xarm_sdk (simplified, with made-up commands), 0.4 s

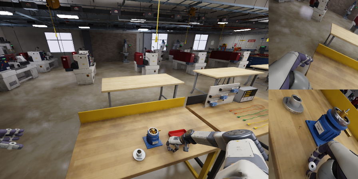R 410 -615 880, 0 0 -100, 94 35 0, 17, tips 16 32 124, 24 64 125, 7 64 125, -10 40 63, -21 39 57. L 612 143 1314, 9 -81 -58, -97 -20 14, 96, tips 15 12 123, 21 -106 124, 4 -106 125, -13 -107 122, -28 -104 102. Base. Camera 126 -54 1643, 75 -53 -40, -57 -82 0
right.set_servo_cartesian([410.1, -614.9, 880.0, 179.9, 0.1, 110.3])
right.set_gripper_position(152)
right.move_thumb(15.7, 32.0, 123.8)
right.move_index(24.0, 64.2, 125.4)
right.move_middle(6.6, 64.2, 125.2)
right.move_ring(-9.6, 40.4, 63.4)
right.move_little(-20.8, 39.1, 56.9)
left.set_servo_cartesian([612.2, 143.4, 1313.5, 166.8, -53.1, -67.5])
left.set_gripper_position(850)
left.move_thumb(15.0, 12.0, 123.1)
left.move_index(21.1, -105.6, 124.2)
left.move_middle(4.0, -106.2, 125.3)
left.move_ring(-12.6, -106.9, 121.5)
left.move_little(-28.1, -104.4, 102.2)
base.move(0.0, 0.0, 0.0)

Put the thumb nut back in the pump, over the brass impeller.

right.set_servo_cartesian([414.3, -613.6, 955.4, 177.7, 8.3, 116.9])
right.set_gripper_position(15)
right.move_thumb(16.4, 46.6, 119.3)
right.move_index(22.8, 55.3, 123.2)
right.move_middle(5.4, 55.1, 122.0)
right.move_ring(-9.5, 40.4, 58.5)
right.move_little(-20.7, 39.9, 53.0)
left.set_servo_cartesian([612.0, 143.7, 1313.7, 166.8, -53.1, -67.6])
